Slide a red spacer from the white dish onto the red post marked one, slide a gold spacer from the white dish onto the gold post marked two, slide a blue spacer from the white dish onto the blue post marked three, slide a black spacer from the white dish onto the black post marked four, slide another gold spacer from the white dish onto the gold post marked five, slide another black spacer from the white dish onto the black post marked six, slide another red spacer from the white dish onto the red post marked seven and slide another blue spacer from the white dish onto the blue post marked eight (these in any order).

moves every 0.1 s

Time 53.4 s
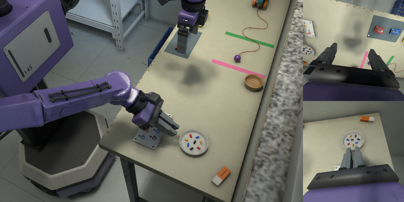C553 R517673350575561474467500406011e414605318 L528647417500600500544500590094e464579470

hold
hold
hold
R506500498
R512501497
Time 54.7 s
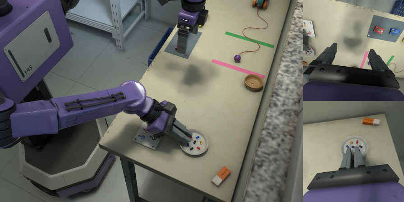C553 R527678346575561475468500405011e420611320 L528647417500600500544500590094e464579470

R500505500
R500502500
hold
hold
R500502500500500501496
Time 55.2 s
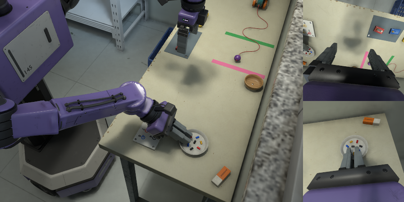C553 R527679346576560474468500405011e420612320 L528647418500600500544500590094e464579470

hold
hold
R500502500500499500497
hold
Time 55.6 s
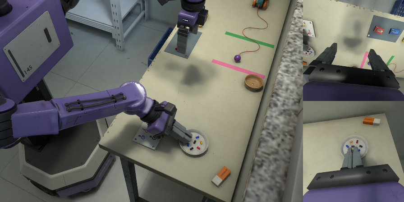C553 R527679346576560475468500405005e420612320 L528647418500600500544500590094e464579470

hold
R500502500500500500508
hold
hold
hold
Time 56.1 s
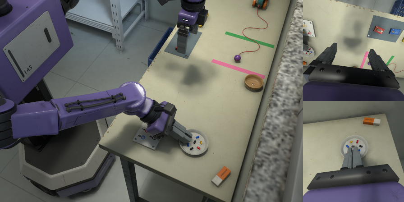C553 R527679346576560475469500405006e420612320 L528647418500600500544500590094e464579470

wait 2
R500497500500500501505e499495502
R500492500501499502500e497491502
R499485501501496503500e493489498
R497479503502491506500e489488494
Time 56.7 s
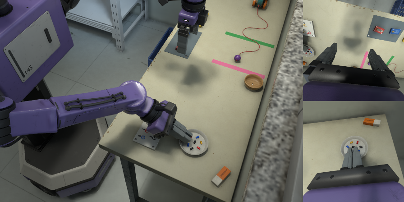C553 R527677346575561476470500405005e419610320 L529647417500600500544500590094e464579470

R495476505502483511500e486490489
R493477508503476517500e485494487
R491481511502469522500e491501489
R489486514501464525500
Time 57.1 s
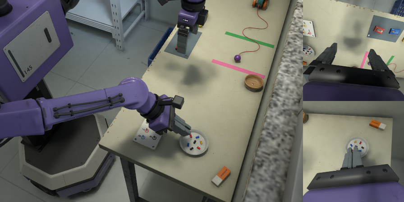C553 R525670349567574494492499400005e415608317 L528647417500600500544500590094e464579470

R488492515498460526500
R487498517496459526500
R485501518493458525500
R484502518490459524500
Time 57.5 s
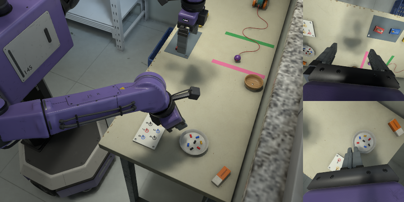C553 R521668353540590515537499407005e419611320 L528647417500600500544500590094e464579470

R483502518487459523500
R483502517484459522500
R482502516481460519500
R482502515479460517500
